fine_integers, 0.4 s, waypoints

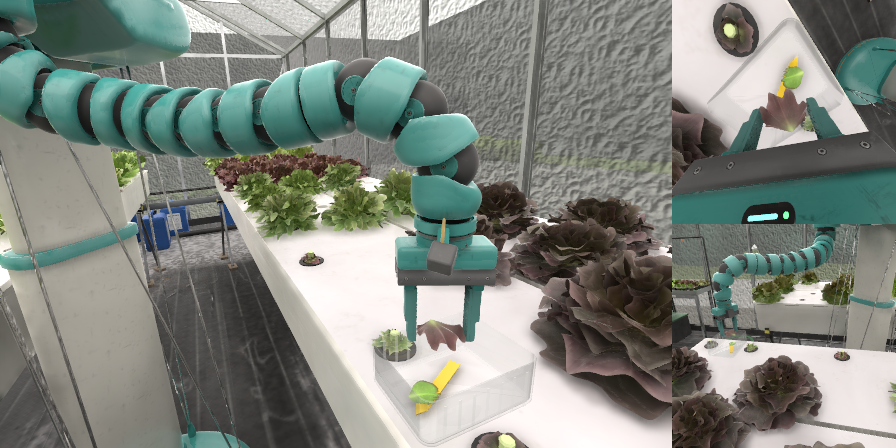R 764 -84 90, -1 0 -100, -95 -31 1, 61. Camera 804 -487 350, -39 88 -28, 92 39 -6
76415,-8433,9046,25350,-18489,-136,6106

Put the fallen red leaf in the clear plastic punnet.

76338,-8412,3402,25354,-18489,-108,6001
